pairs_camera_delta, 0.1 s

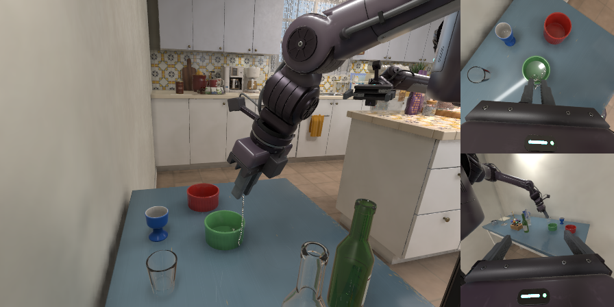R 432 -181 798, -63 33 -70, -77 -18 61, 110. L 23 72 494, -33 76 56, 71 -19 67, 14. Camera 354, 3 -95 -31

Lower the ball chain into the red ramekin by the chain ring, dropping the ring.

R: position x=+0 y=+0 z=+0 rotation rx=+0.0 ry=+0.0 rz=+0.1 | L: position x=+0 y=-4 z=-2 grip=-3
